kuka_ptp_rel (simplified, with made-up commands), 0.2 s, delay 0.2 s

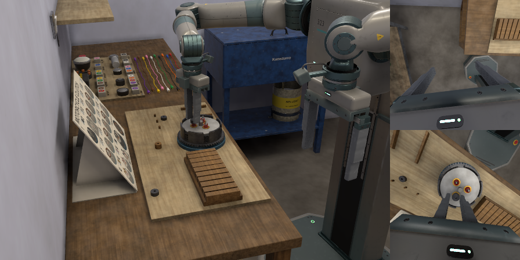R joints 81 51 -89 124 -99 88 -121, 494 -242 908, 0 -1 -100, -24 97 -1, 32. L joints -26 121 27 124 112 -73 45, 455 391 1080, 0 0 -100, 0 -100 0, 128. Torso joints 717. Base. Camera 1021 976 1552, -36 -81 -46, -91 41 -2

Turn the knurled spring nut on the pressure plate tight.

R: PTP_REL {A1 -0.72, A2 0.10, A3 0.78, A4 0.13, A5 -0.30, A6 0.33, A7 8.90}
